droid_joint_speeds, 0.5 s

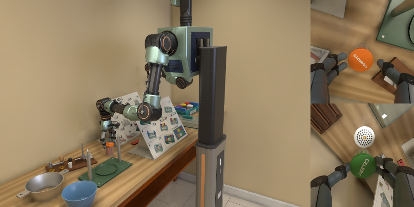R joints 26 13 84 14 -112 -150, 531 -317 1068, -4 3 -100, -86 51 5, 46, tips 0 -31 145, 12 32 146, -12 32 146. L joints -4 13 98 14 -94 -73, 398 302 936, 0 -2 -100, -27 96 -2, 64, tips 0 40 145, 12 -40 147, -12 -41 147. Torso joints 942. Base. Camera -610 1209 1520, 57 -78 -26, -81 -58 -3

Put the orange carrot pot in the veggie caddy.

[0.00, 0.00, 0.00, 0.00, 0.00, 0.00, 0.76, 0.000, 0.000, 0.000, 0.000, 0.000, 0.000, 0.000, 0.000, 0.000, 0.00, -0.01, -0.03, -0.02, 0.03, -0.01, 0.48, 0.000, 0.000, 0.000, 0.000, 0.000, -0.002, 0.000, 0.000, -0.002, 0.000, 0.000, 0.000, 0.000]
